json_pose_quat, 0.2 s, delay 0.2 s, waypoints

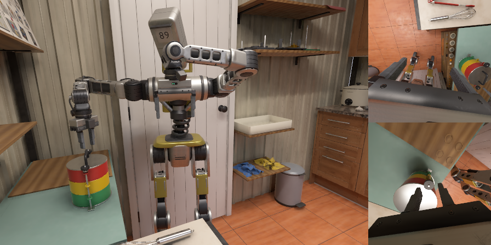R 215 -417 210, 0 0 -100, -88 48 0, 42. L 403 -31 364, 0 0 -100, 0 -100 0, 110. Base. Camera 1109 -59 503, -97 8 -23, 9 100 -3
{"right": {"position": [0.215, -0.417, 0.210], "rotation": [0.001, 0.509, -0.861, 0.000], "gripper": 0.042}, "left": {"position": [0.403, -0.031, 0.364], "rotation": [0.000, -1.000, 0.000, 0.000], "gripper": 0.110}, "base": [0.000, 0.000, 0.000]}

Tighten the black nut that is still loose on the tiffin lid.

{"right": {"position": [0.201, -0.385, 0.263], "rotation": [0.001, 0.509, -0.861, 0.001], "gripper": 0.070}, "left": {"position": [0.402, -0.032, 0.364]}}
